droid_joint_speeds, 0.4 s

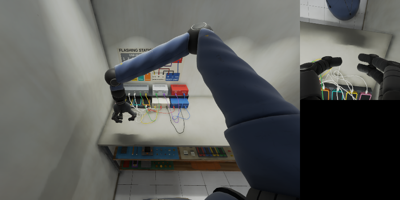R joints 106 11 -111 111 -68 8 104, 632 92 164, 1 0 -100, 9 100 0, 40, tips 0 -32 159, 15 30 161, -15 30 160. Torso joints 753. Base. Camera 142 -16 758, 75 -11 -65, -15 -99 0

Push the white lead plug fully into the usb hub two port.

[0.00, 0.01, 0.00, 0.03, 0.00, -0.01, 0.02, 0.74, 0.000, 0.000, 0.000, 0.000, 0.000, 0.000, 0.000, 0.000, 0.000, 0.000, 0.000, 0.000, 0.000]
